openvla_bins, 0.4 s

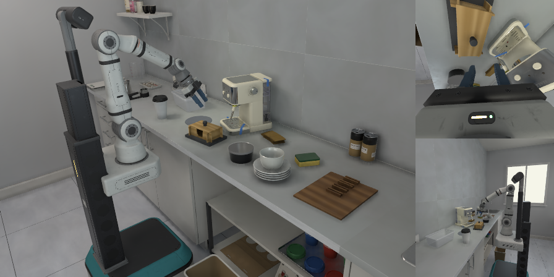R -25 -187 1759, 58 75 32, 42 -61 67, 44. Base. Camera 758, -6 -91 -41

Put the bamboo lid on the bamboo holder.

125 103 120 168 108 136 101 128 128 128
